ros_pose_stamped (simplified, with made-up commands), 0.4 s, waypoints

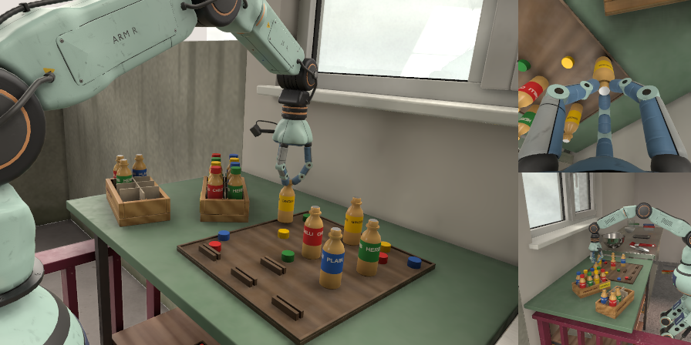R 628 92 125, 0 0 -100, 98 18 0, 14, tips 0 -17 146, 13 8 146, -12 6 146. Base. Camera -105 -475 382, 71 65 -26, 68 -73 6
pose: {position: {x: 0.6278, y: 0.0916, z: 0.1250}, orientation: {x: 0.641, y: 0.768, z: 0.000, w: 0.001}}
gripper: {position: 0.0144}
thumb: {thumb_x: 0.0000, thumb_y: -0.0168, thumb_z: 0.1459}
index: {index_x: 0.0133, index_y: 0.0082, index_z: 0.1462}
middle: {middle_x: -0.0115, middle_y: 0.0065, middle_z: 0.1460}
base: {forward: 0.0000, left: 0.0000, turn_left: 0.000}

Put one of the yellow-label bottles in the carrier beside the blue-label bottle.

pose: {position: {x: 0.6252, y: 0.0978, z: 0.2077}, orientation: {x: 0.639, y: 0.770, z: 0.001, w: 0.001}}
gripper: {position: 0.0000}
thumb: {thumb_x: 0.0000, thumb_y: -0.0097, thumb_z: 0.1429}
index: {index_x: 0.0041, index_y: 0.0012, index_z: 0.1412}
middle: {middle_x: -0.0025, middle_y: 0.0014, middle_z: 0.1409}
base: {forward: -0.0005, left: 0.0000, turn_left: 0.000}
